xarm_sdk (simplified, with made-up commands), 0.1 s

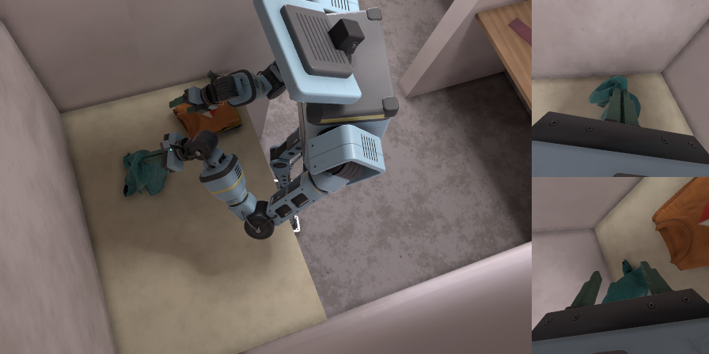R 477 -63 228, 72 -7 -69, -69 -11 -71, 70. L 573 159 301, 83 -5 -56, -6 -100 0, 3. Base. Camera 389 750 1670, -12 -35 -93, -99 6 11
right.set_servo_cartesian([476.7, -62.8, 227.9, -134.1, -7.6, -88.4])
right.set_gripper_position(539)
left.set_servo_cartesian([572.8, 159.1, 300.9, -179.9, -56.2, -3.7])
left.set_gripper_position(23)
base.move(0.0, 0.0, 0.0)

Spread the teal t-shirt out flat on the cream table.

right.set_servo_cartesian([476.6, -62.9, 227.8, -134.1, -7.6, -88.4])
left.set_servo_cartesian([565.6, 177.1, 340.9, -180.2, -58.9, -1.9])
left.set_gripper_position(33)
